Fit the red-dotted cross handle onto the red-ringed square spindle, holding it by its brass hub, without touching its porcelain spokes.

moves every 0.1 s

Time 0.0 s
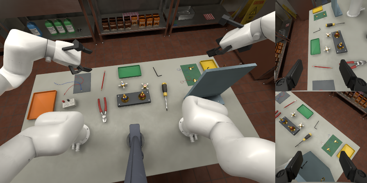C562 R590603364459583538565498576089e566568247 L443618358573565522504527404089e414563241

L500500500500500500463
L506504501500501501500
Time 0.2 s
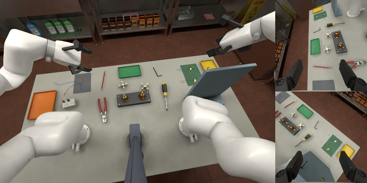C562 R590603364459583538565498576089e566568247 L443618359573565522504527404089e414563241

L516510503500503503500
L529519504499506505500
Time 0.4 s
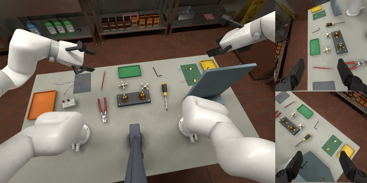C562 R590603364459583538565498576089e566568247 L447620359572567519501527404077e413562242

L538523505499509507500
L542527506499512509500
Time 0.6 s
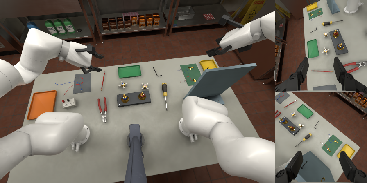C562 R590603364459583538565498576089e566568247 L453624360570569515496526403064e412560246

L543527506500514511500
L543527506499514512500
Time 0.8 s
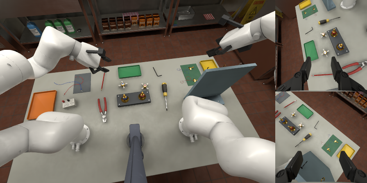C562 R590603364459583538565497576089e566568247 L463631361565576507482524405052e412556253

L542526506499515512500
L539524506499514512500
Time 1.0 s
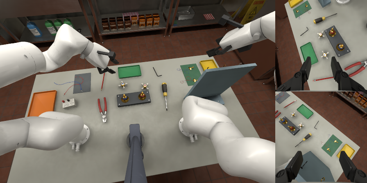C562 R590603364459583538565497576089e566568247 L471636363559581500470521407052e413553262

L538524505500515512500
L539524505500515512500
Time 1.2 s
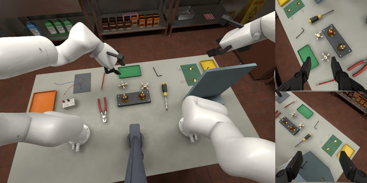C562 R590603364459583538565497576089e566568247 L479640363552585494459518410052e415551271

L538524506499515512500
L539524506499514512500
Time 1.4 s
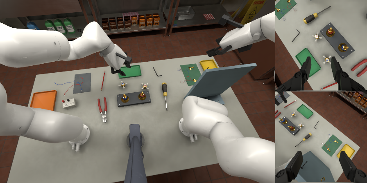C562 R590603364459583538565497576089e566568247 L486645365544589488449513415052e418550280

L540526506500514512500
L541529506500514511500
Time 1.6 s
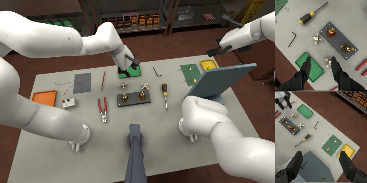C562 R590603364459583538565497576089e566568247 L494650366535592484440508420052e421551290

L541531505499513511500
L537532504499511509500
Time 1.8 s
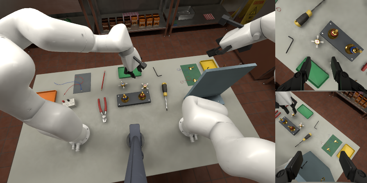C562 R590603364459583538565497576089e566568247 L502656367527594480433503426052e425553300

L533532501500508507500
L523530499501505504500
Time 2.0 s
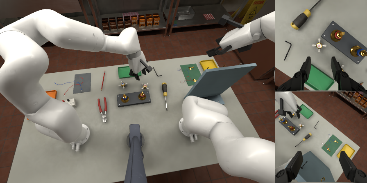C562 R590603364459583538565497576089e566568247 L508663367521595479429500429052e429557308

L514529497
L507525495
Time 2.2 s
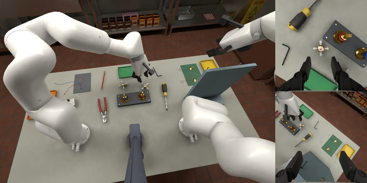C562 R590603364459583538565497576089e566568247 L510668366520596478428499430052e432559312

L504520496
L503514497
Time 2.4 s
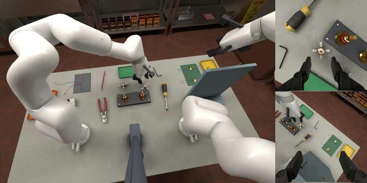C562 R590603364459583538565498576089e566568247 L511672365520596479428500430052e433560314

L501509498
hold
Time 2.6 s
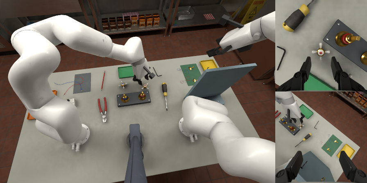C562 R590603364459583538565498576089e566568247 L511673365520596479428500430052e434561315

hold
L500500500
hold
L500500500
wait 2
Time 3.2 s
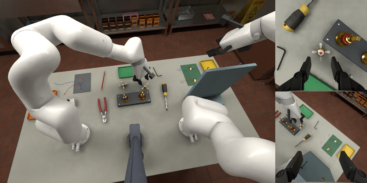C562 R590603364459583538565498576089e566568247 L511673365521596479429500430052e434561315

L502506499500500500481
L503512498
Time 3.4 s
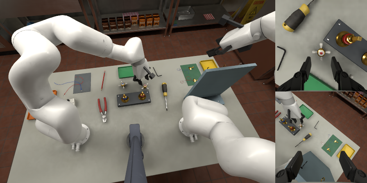C562 R590603364459583538565498576089e566568247 L512675365521596479429500430052e434561315

L504516496
L504514496
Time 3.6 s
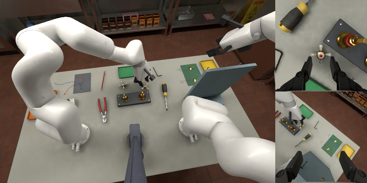C562 R590603364459583538565498576089e566568247 L512677364520596479429500430047e435562316

L504513497
L502512496
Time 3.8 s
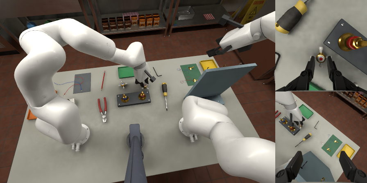C562 R590603364459583538565498576089e566568247 L513680363520596479428500430033e436563318

L501508499
L501505499
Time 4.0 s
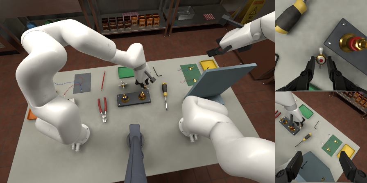C562 R590603364459583538565498576089e566568247 L513681363521596479428500430033e436563318

hold
hold
L500500500
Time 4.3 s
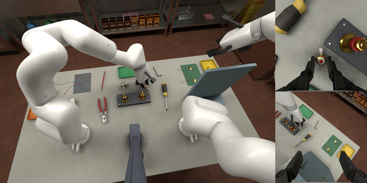C562 R590603364459583538565498576089e566568247 L514682363521596479428500430033e436564319

L500500500500500500467
hold
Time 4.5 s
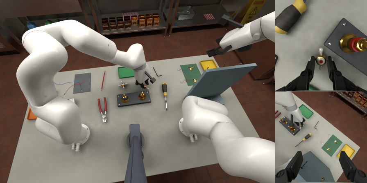C562 R590603364459583538565498576089e566568247 L514682363521596479428500430033e436564319

hold
hold
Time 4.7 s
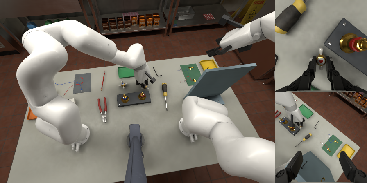C562 R590603364459583538565498576089e566568247 L514682363520596479428500430025e436564319

hold
hold
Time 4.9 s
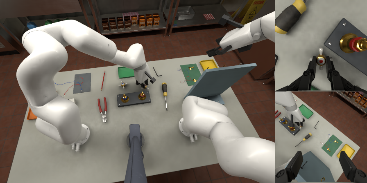C562 R590603364459583538565498576089e566568247 L514682363520596479428500430025e436564319

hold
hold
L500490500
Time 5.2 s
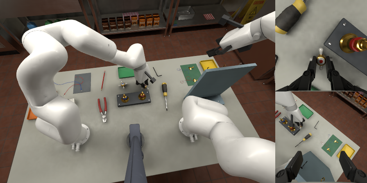C562 R590603364459583538565498576089e566568247 L514682363521596479428500430025e436564319

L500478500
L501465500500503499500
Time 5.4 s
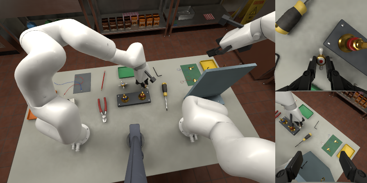C562 R590603364459583538565498576089e566568247 L513680363520596479429500430025e435562317

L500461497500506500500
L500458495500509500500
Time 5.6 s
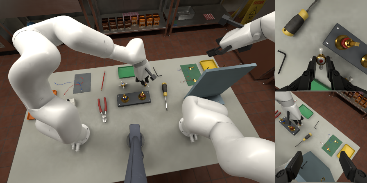C562 R590603364459583538565498576089e566568247 L514673363521595479427500432026e433560314

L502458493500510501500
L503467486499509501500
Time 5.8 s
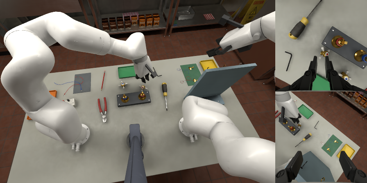C562 R590603364459583538565498576089e566568247 L514663361519596478422501438017e432558310

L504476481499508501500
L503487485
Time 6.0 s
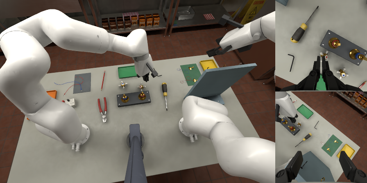C562 R590603364459583538565498576089e566568247 L515658358517596477419501442000e431557307

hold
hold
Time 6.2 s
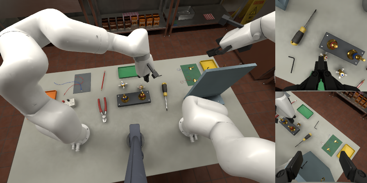C562 R590603364459583538565498576089e566568247 L515657356516596476418500443000e431556306

hold
L496502500498492500540
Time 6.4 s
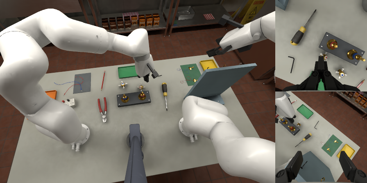C562 R590603364459583538565498576089e566568247 L515657356516596476418500443000e431556306

L491504499496485499540
L488505500494480499540
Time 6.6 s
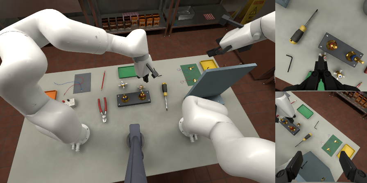C562 R590603364459583538565498576089e566568247 L513657356519595475423498436000e430556305

L490503500494480499540
L492504499494479499540
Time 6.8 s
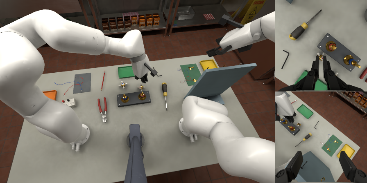C562 R590603364459583538565498576089e566568247 L511658356523594474433496426014e429555304

L492503500494479499536
L492503500494480499500
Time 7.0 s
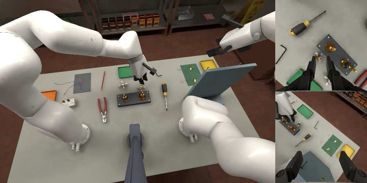C562 R590603364459583538565498576089e566568247 L510659356527593474444493417032e428554303

L493503500494480499500
L494502499494480499500
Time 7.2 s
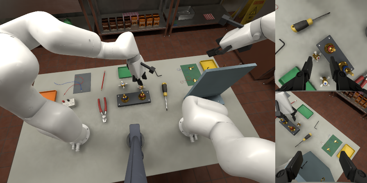C562 R590603364459583538565498576089e566568247 L508659356531591474455490411050e427554301

L494503499494480499500
L494502500494480498500
